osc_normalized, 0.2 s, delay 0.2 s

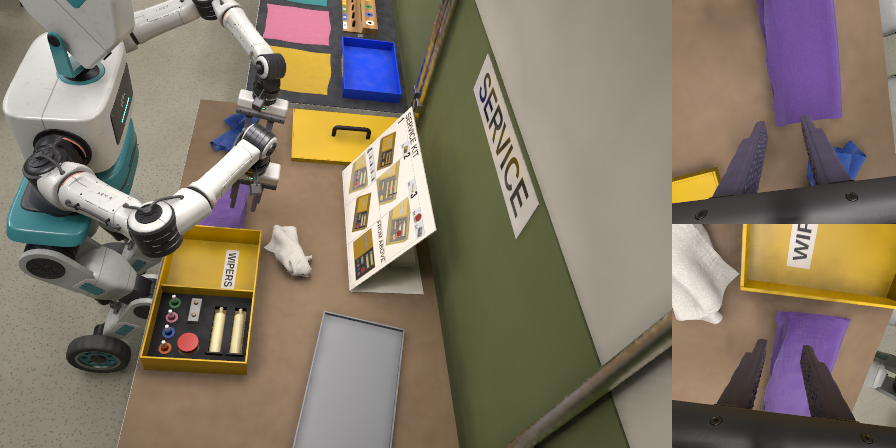R 438 -152 86, -14 15 -98, -99 6 15, 41. L 457 52 87, -16 -12 -98, -98 11 14, 41. Base. Camera 482 -1058 1131, 14 62 -77, 99 -6 13

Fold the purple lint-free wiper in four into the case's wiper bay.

[0.011, 0.031, -0.001, 0.000, 0.000, 0.019, 0.36, -0.008, 0.032, 0.000, 0.000, 0.000, 0.024, 0.36, 0.006, 0.000, -0.028]
